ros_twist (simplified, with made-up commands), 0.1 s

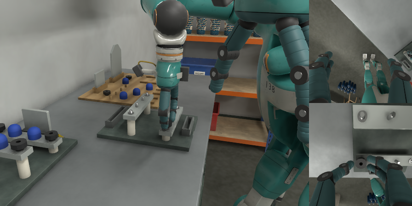R 469 -60 918, 0 -1 -100, -59 -80 0, 30, tips 0 -24 145, 12 23 146, -12 23 146. L 508 232 1077, 0 0 -100, 0 -100 0, 126, tips 0 75 145, 12 -74 147, -12 -74 147. Base. Camera 736 435 1180, -40 -84 -36, -91 42 2

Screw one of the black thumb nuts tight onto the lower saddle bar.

right_twist: {linear: {x: 0.000, y: 0.000, z: 0.000}, angular: {x: 0.00, y: 0.00, z: 0.00}}
right_gripper: {position: 0.030}
right_thumb: {thumb_x: 0.000, thumb_y: 0.000, thumb_z: 0.000}
right_index: {index_x: 0.000, index_y: 0.000, index_z: 0.000}
right_middle: {middle_x: 0.000, middle_y: 0.000, middle_z: 0.000}
left_twist: {linear: {x: 0.000, y: 0.000, z: 0.000}, angular: {x: 0.00, y: 0.00, z: 0.00}}
left_gripper: {position: 0.126}
left_thumb: {thumb_x: 0.000, thumb_y: 0.000, thumb_z: 0.000}
left_index: {index_x: 0.000, index_y: 0.000, index_z: 0.000}
left_middle: {middle_x: 0.000, middle_y: 0.000, middle_z: 0.000}
cmd_vel: {linear: {x: 0.000, y: 0.000}, angular: {z: 0.00}}
